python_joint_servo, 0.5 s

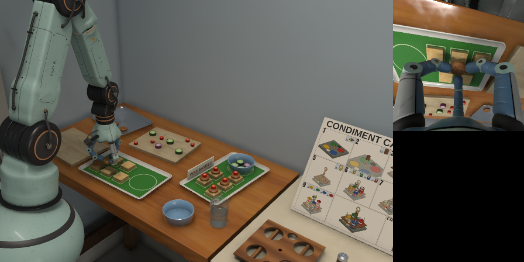R joints -8 9 144 -4 18 -58, 258 37 853, 0 0 -100, 35 94 0, 25, tips 0 -23 132, 19 12 132, -15 8 132. Torso joints 236. Base. Camera -595 -939 1663, 71 51 -48, 60 -80 3
arm.servo_j([-0.132, 0.157, 2.513, -0.077, 0.308, -1.008])
arm.gripper.move(0.025)
arm.move_thumb(0.000, -0.023, 0.132)
arm.move_index(0.019, 0.012, 0.132)
arm.move_middle(-0.015, 0.008, 0.132)
torso.move(0.236)
base.move(0.000, 0.000, 0.000)

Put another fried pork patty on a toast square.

arm.servo_j([-0.129, 0.267, 2.513, -0.117, 0.198, -0.971])
arm.gripper.move(0.010)
arm.move_thumb(0.000, -0.018, 0.130)
arm.move_index(0.012, 0.008, 0.128)
arm.move_middle(-0.009, 0.004, 0.128)
